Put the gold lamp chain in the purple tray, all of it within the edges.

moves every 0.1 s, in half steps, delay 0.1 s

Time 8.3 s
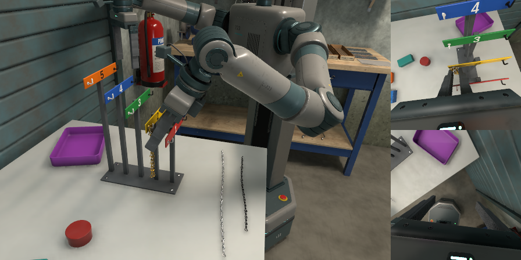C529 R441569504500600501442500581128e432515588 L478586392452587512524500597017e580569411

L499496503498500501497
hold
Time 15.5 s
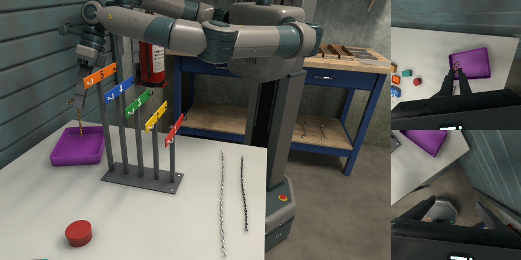C529 R438569521500600500442500581128e429516604 L417585440476592468486530594015e517536449

hold
hold
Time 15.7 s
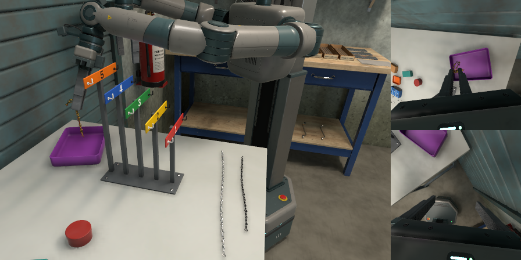C529 R438569521500600500442500581128e429516605 L416586439476591467486530594015e517536449

hold
hold
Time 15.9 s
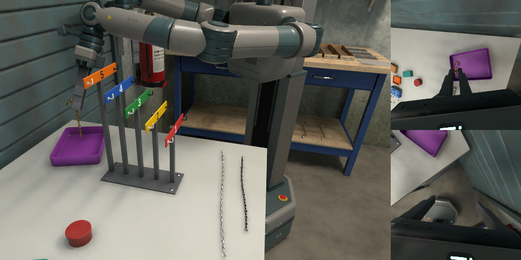C529 R438569521500600500442500581128e429516605 L416586439476591467486530594015e517536449

R504496500
L504498498
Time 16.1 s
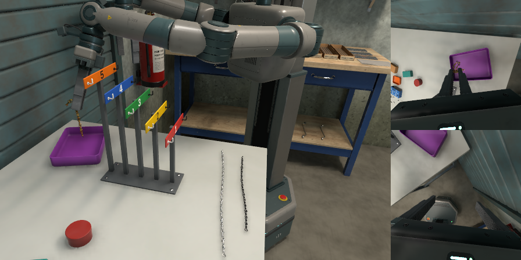C529 R438569521500600500442500581128e429516605 L416586439476591467486530594015e517536449

hold
R504496500
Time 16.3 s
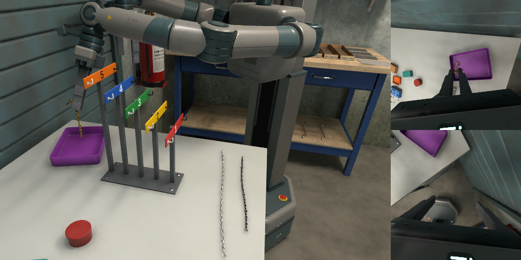C529 R438569521500600500442500581128e430516605 L416586439476591467486530594015e517536449

hold
L504496500
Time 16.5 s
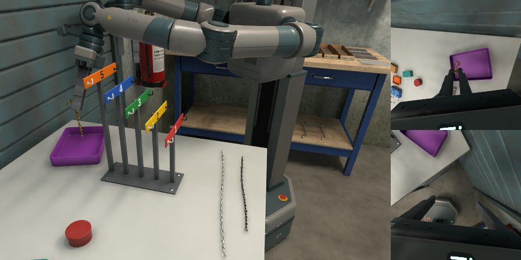C529 R438569521500600500442500581128e430515604 L416586439476591467486530594015e517536449

hold
hold
hold
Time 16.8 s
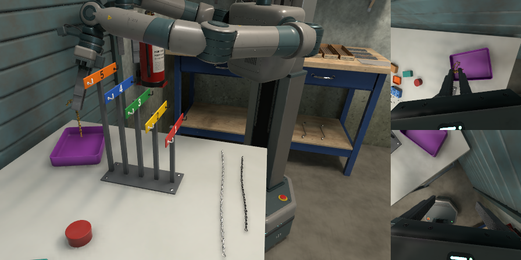C529 R438568521500600500442500581128e430515604 L417585439476591467486530594015e517536449

hold
hold
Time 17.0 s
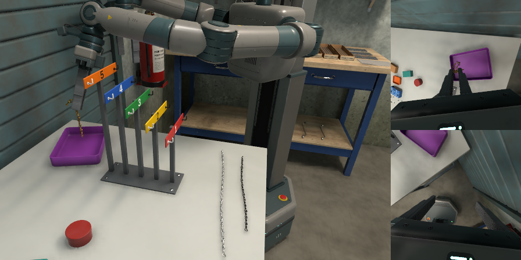C529 R438568521500600500442500581128e430515604 L417585439476591467486530594015e517536449

hold
hold
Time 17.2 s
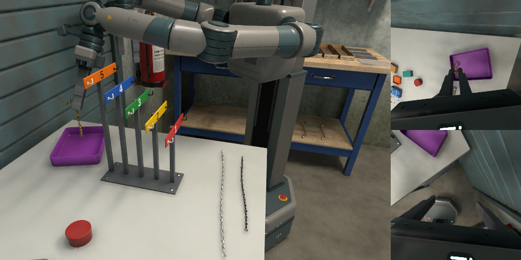C529 R438568521500600500442500581128e430515604 L417585439476591467486530594015e517536449

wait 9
L504510498
L504526498
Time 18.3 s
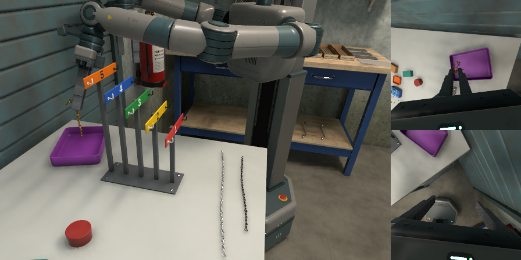C529 R438568521500600500442500581128e430515604 L417585439476591467486530594015e517536449

L504548498
L502566499
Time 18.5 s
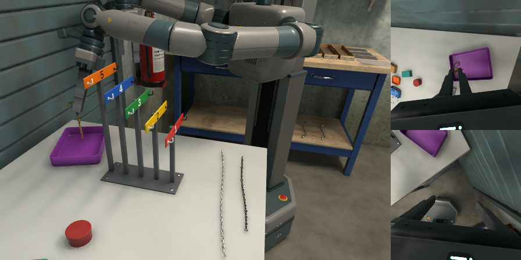C529 R438568521500600500442500581128e430515604 L417588439476591467486530594015e517537449

L503574505
L502576513
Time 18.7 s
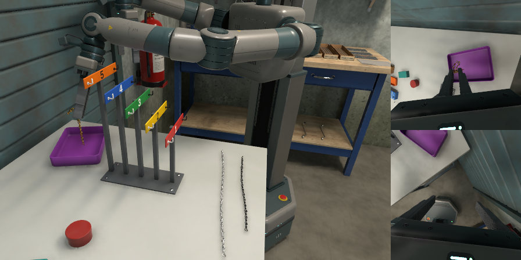C529 R438568521500600500442500581128e430515604 L417594439476591467486530594015e517540449

L500572522
L499568530
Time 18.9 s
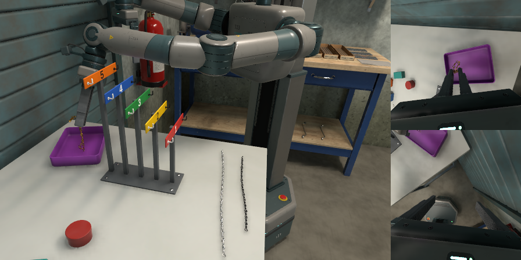C529 R438568521500600500442500581128e430515604 L416601440476591467486530594015e517544448

L498566532
L498562532
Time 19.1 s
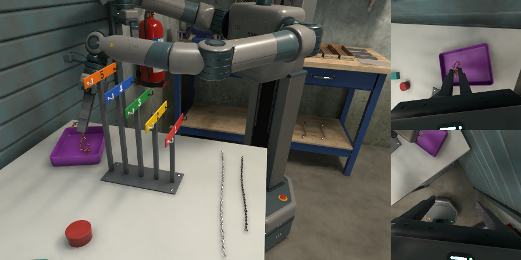C529 R438568521500600500442500581128e430515604 L416605442476591467486530594015e517548449

L500552527
L500540522
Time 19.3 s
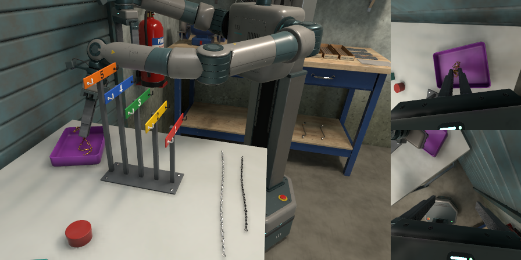C529 R438568521500600500442500581128e430515604 L416612445476591467486531594015e516551450

hold
hold
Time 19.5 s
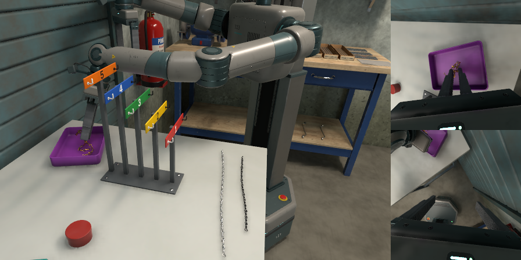C529 R438568521500600500442500581128e430515604 L415615446476591467486530594015e516554451

L503500501
hold
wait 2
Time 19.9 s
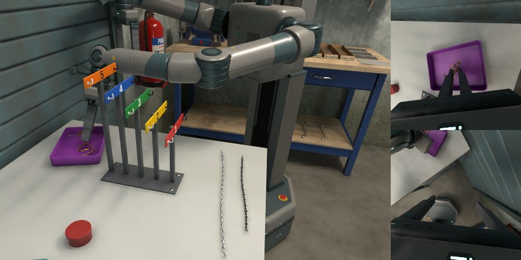C529 R438568521500600500442500581128e430515604 L415617447476591467486530594015e515555452

hold
L503498501500500500530
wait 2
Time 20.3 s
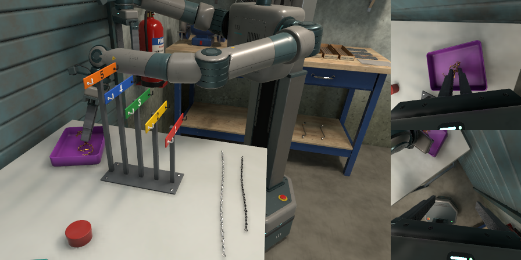C529 R438568521500600500442500581128e430515604 L415617447476591467486530594021e515555452

hold
L504490500
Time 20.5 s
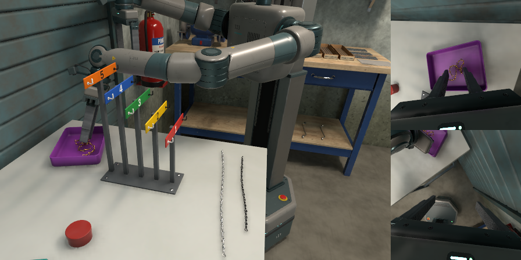C529 R438568521500600500442500581128e430515604 L415617447476591467486530594045e515555452

L504476500
L505452502
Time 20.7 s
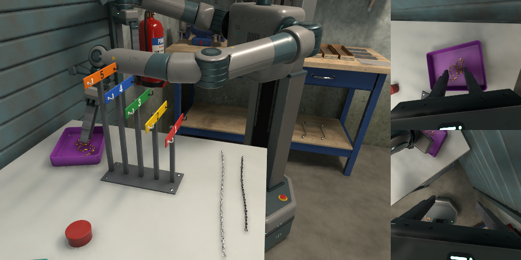C529 R438568521500600500442500581128e430515604 L415617447476591467486530594045e515555452

L507424505
Re501504497 L508398507501500502511e496444500
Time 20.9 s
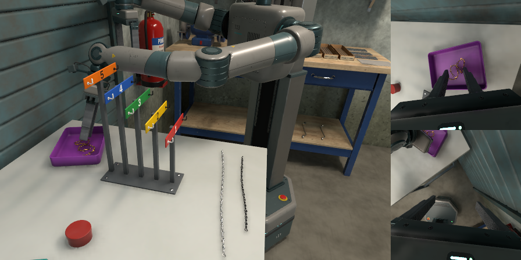C529 R438568521500600500442500581128e430515604 L415614447476591467486530594045e515553451

L508382507e495430503
L508376507500498500519
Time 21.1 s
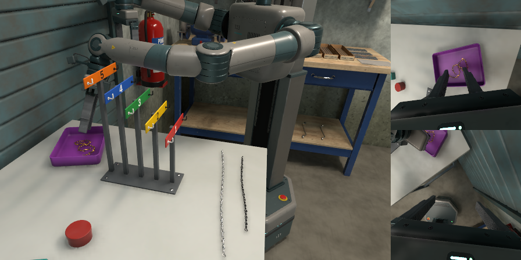C529 R438568521500600500442500581128e430515604 L416606448476591467486530594047e516549451

L509380509
L509398509500500500504
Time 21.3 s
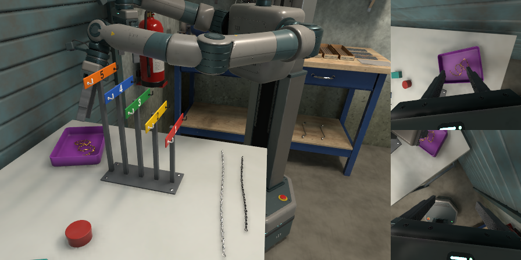C529 R438568521500600500442500581128e430516605 L416595448476591467485530594066e516542451

L507422505
L506448504
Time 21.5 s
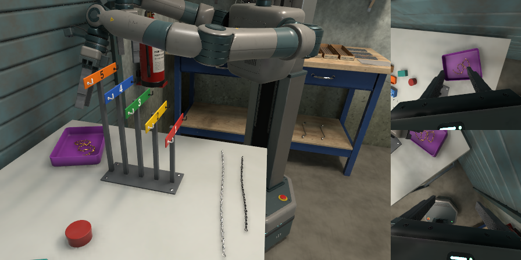C529 R438568521500600500442500581128e430516604 L417586449476591467485530594070e515537451

hold
hold
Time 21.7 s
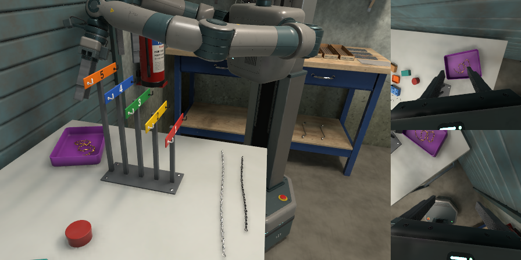C529 R438568521500600500442500581128e430516604 L417581450476591467485530594070e515534452

hold
hold
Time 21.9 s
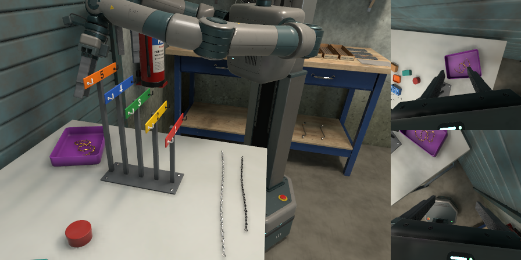C529 R438568521500600500442500581128e430516604 L417580450476591467485530594070e515534452

hold
hold
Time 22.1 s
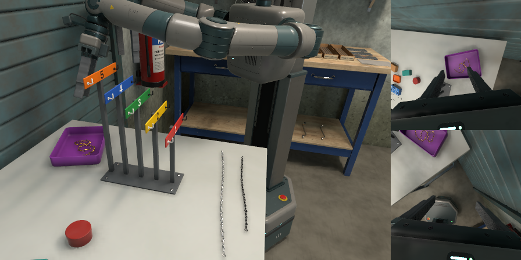C529 R438568521500600500442500581128e430516604 L417580450476591467485530594070e515534452

hold
hold
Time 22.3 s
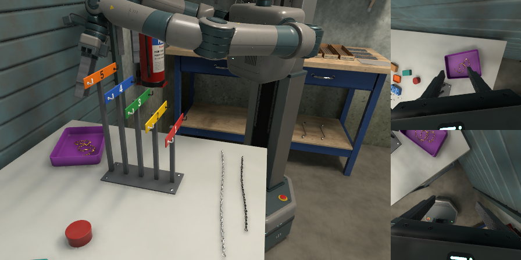C529 R438568521500600500442500581128e430516604 L417580450476591467485530594070e515534452

hold
hold
